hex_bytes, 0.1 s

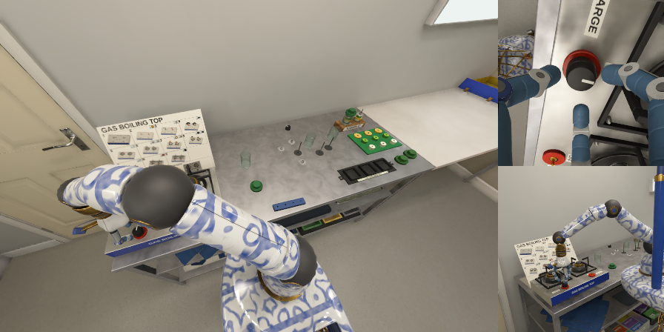R -420 608 209, 0 100 -1, -5 1 100, 44, tips 0 -30 146, 26 15 147, -26 15 146. Base. Camera 1596, 0 77 64, 100 0 0

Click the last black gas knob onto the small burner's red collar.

80280C7F4800800800B618008278007CE7E68058197F2806800800800
